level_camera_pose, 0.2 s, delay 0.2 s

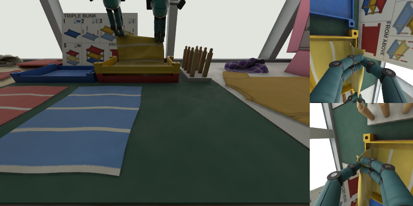R 18 0 529, 0 87 49, 1 49 -87, 0, tips 0 -8 145, 12 6 144, -12 5 144. L -142 -20 527, 0 88 48, 0 -48 88, 0, tips 0 8 145, 12 -3 144, -12 -5 144. Base. Head 0 32. Camera 145, 0 53 85, 100 0 0
R504500382500587549501549413000t500500500i500500500m500500500 L465495382500588548500452588000t500500500i500500500m500500500 B500500500 E500500

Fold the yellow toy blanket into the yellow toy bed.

R504503378500590543501543410000t500503499i500496498m500498499 L465499376500592540500460592000t500498499i500501500m500502499
